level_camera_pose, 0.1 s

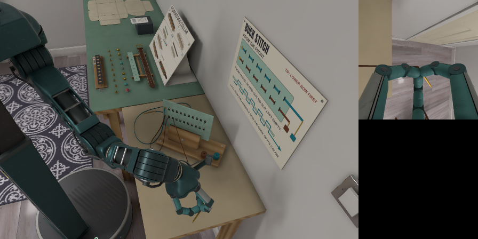R 92 679 281, 52 78 -35, -19 -29 -94, 0, tips 0 -5 137, 10 6 137, -6 4 137. Base. Camera 889, 3 74 67, 100 -4 0
R523670320552578465481471406000t500500500i500500500m500500500 B500500500

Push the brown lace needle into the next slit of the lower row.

R522656311560568458482460410004t500515488i483490485m518489483
